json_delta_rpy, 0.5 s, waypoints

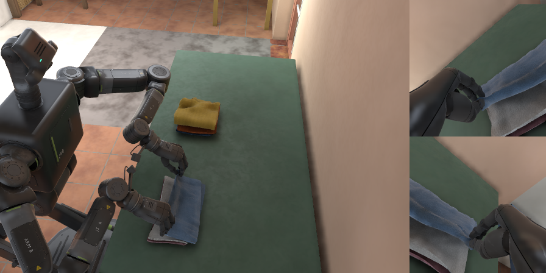R 437 -149 885, 18 1 -98, 98 0 18, 0, tips 16 38 125, 22 52 126, 8 52 126, -13 47 122, -28 49 110. L 437 75 885, 19 0 -98, -98 0 -19, 0, tips 17 -45 121, 23 -60 126, 5 -54 124, -12 -50 121, -28 -53 109. Base. Camera 624 -778 1878, -8 73 -68, 99 12 2

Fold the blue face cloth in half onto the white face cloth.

{"right": {"position": {"x": -26.1, "y": 0.1, "z": -29.0}, "rotation": {"roll": -0.1, "pitch": -2.2, "yaw": -0.1}, "thumb": {"thumb_x": 5.9, "thumb_y": 45.4, "thumb_z": -28.4}, "index": {"index_x": -4.3, "index_y": -27.4, "index_z": -15.2}, "middle": {"middle_x": -2.9, "middle_y": -13.3, "middle_z": -8.3}, "ring": {"ring_x": 0.0, "ring_y": -0.1, "ring_z": 0.0}, "little": {"little_x": 0.4, "little_y": 0.8, "little_z": 0.0}}, "left": {"position": {"x": -26.4, "y": -0.7, "z": -29.3}, "rotation": {"roll": -0.2, "pitch": -1.9, "yaw": 0.0}, "thumb": {"thumb_x": 4.0, "thumb_y": -34.3, "thumb_z": -22.9}, "index": {"index_x": -3.9, "index_y": 27.6, "index_z": -13.2}, "middle": {"middle_x": -0.2, "middle_y": 10.9, "middle_z": -5.9}, "ring": {"ring_x": 0.0, "ring_y": 0.1, "ring_z": 0.0}, "little": {"little_x": 0.1, "little_y": 0.0, "little_z": 0.0}}}
